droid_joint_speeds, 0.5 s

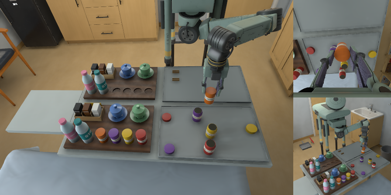R joints -76 107 69 115 66 101 135, 613 103 174, 0 1 -100, -1 100 1, 43. Torso joints 602. Base. Camera 1206 -3 804, -63 -19 -76, -18 98 -10

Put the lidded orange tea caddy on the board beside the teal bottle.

[0.41, 0.15, 0.00, 0.22, -0.15, -0.21, -1.06, 0.77, 0.001, 0.000, 0.000, 0.000]
